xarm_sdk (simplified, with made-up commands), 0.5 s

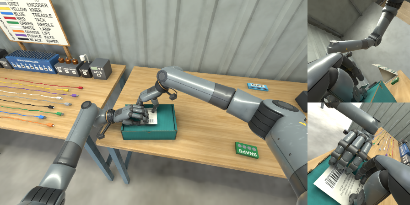R 591 28 95, -4 2 -100, 0 100 2, 33, tips 17 22 123, 26 72 125, 6 72 124, -15 72 121. L 519 42 106, -1 -88 -47, 2 47 -88, 17, tips 17 -28 123, 25 -62 124, 6 -61 124, -14 -62 121. Base. Head 0 46. Camera 130 0 628, 70 0 -72, 0 -100 0
right.set_servo_cartesian([591.4, 27.7, 95.2, 178.8, -2.5, 179.9])
right.set_gripper_position(294)
right.move_thumb(17.4, 22.3, 123.3)
right.move_index(25.8, 72.0, 124.6)
right.move_middle(5.6, 71.9, 124.4)
right.move_ring(-14.9, 72.3, 120.9)
left.set_servo_cartesian([518.7, 41.8, 105.6, -118.1, 0.6, 178.9])
left.set_gripper_position(152)
left.move_thumb(17.2, -28.0, 123.1)
left.move_index(24.9, -61.8, 124.2)
left.move_middle(5.6, -61.4, 124.4)
left.move_ring(-13.9, -62.0, 121.2)
base.move(0.0, 0.0, 0.0)
head.move(-0.1, 46.0)

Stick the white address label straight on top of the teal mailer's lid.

right.set_servo_cartesian([591.3, 26.3, 90.4, 178.9, -2.8, 180.0])
right.set_gripper_position(337)
right.move_thumb(15.5, 19.3, 123.8)
right.move_index(25.8, 71.9, 124.7)
right.move_middle(5.6, 74.5, 125.9)
right.move_ring(-15.1, 72.3, 121.0)
left.set_servo_cartesian([512.9, 46.1, 105.6, -118.1, 0.6, 178.9])
left.set_gripper_position(142)
left.move_thumb(17.2, -29.2, 123.1)
left.move_index(24.6, -62.0, 124.2)
left.move_middle(5.6, -61.5, 124.4)
left.move_ring(-13.9, -62.4, 121.7)
